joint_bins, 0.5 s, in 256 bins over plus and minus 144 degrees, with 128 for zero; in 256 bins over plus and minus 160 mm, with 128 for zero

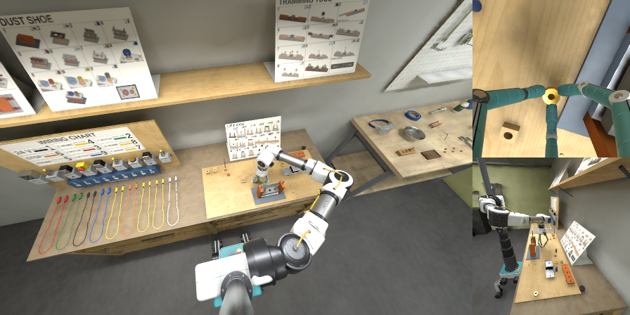R joints 80 62 -94 103 -98 78 52, 468 -272 51, 0 0 -100, -98 18 0, 18, tips 0 -15 199, 14 8 199, -13 8 199. Torso joints 433. Base. Camera 51 -25 1085, 53 -11 -84, -21 -98 0

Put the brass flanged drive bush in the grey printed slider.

133 136 131 133 132 134 96 5 128 128 128 128 128 128 128 128 128 128 128 128 128
